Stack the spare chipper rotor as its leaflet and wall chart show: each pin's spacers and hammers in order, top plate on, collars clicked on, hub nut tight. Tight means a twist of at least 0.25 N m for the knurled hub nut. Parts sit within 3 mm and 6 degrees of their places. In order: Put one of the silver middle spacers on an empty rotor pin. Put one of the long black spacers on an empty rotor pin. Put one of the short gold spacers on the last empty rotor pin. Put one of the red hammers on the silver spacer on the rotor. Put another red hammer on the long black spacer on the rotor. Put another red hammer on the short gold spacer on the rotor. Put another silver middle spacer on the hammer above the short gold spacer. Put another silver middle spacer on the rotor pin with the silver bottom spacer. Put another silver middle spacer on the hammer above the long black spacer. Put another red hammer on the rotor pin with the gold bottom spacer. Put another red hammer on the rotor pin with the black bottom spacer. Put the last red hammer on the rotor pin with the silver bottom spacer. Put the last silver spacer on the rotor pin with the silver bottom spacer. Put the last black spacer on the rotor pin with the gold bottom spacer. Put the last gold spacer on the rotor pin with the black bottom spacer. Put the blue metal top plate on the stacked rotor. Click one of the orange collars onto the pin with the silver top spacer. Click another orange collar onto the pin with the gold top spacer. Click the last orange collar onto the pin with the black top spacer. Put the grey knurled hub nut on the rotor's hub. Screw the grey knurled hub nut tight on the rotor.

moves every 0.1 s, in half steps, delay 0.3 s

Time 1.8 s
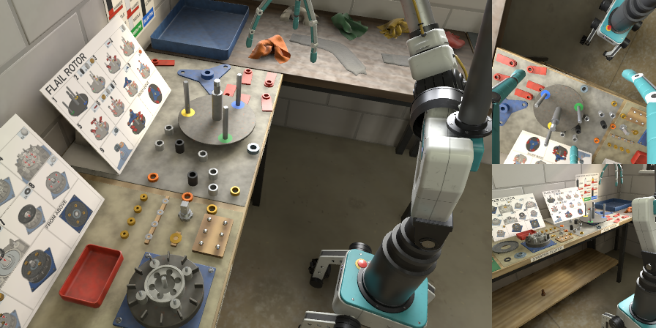C547 R532624472500600500466500406175t500404700i583548700m417548700e606579518

Re511468506
Re508470506
Re508468506
Re508466506
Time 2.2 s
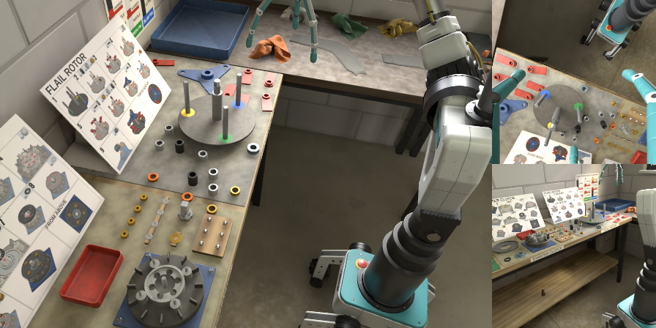C547 R533624472500600500466500406175t500404700i583548700m417548700e608572519

Re508464506
R502496496e507464504
Re506466506
Re506466506
